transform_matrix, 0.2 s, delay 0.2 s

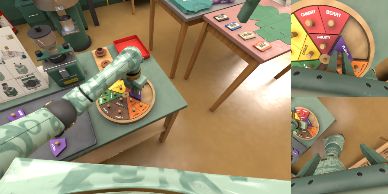R 362 -197 1285, 0 0 -100, 0 -100 0, 110. L 489 83 853, 0 -1 -100, -53 -85 1, 13. Base. Camera 122 5 1398, 53 4 -85, 8 -100 0
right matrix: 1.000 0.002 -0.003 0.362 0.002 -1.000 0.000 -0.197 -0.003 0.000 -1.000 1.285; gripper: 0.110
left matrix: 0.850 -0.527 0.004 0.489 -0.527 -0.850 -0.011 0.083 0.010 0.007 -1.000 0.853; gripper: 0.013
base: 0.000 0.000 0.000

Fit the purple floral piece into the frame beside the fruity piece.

left matrix: 0.850 -0.527 0.005 0.488 -0.527 -0.850 -0.011 0.086 0.010 0.007 -1.000 0.844; gripper: 0.000
